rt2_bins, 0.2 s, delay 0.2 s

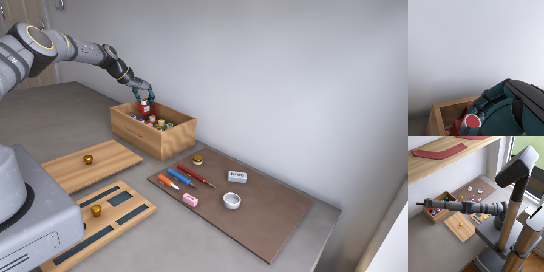R 628 326 121, 28 24 -93, 67 -75 1, 17, tips 13 24 104, 18 53 105, 3 54 105. Base. Camera 47 -443 472, 70 55 -46, 65 -75 9

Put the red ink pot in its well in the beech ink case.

0 128 128 127 128 128 128 249 128 128 128 128 128 128 128 128 128 128 128 128
